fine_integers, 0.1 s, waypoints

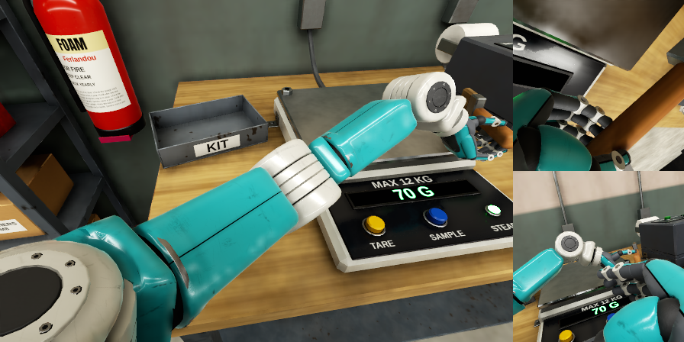R 312 -65 188, -11 94 -33, 95 19 23, 63, tips 10 -8 81, 14 69 82, 3 70 83, -8 70 80, -19 69 68. L 573 29 132, 76 -64 12, -3 15 99, 18, tips 10 -16 82, 14 -44 83, 3 -44 83, -8 -43 80, -19 -41 73. Head 46 42. Camera 108 59 334, 51 53 -68, 72 -70 0
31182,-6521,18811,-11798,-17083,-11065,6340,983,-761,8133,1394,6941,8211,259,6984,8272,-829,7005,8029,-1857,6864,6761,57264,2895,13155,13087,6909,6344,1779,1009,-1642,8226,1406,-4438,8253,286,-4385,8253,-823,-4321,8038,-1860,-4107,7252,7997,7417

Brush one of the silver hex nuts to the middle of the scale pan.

31183,-6527,18812,-11800,-17096,-11070,6340,982,-761,8133,1394,6941,8211,259,6984,8273,-830,7005,8029,-1857,6864,6762,55953,5291,12079,13535,7373,6680,288,748,-3012,7809,1388,-3650,8043,245,-4057,8142,-795,-4146,7999,-1852,-4071,7210,7981,7501
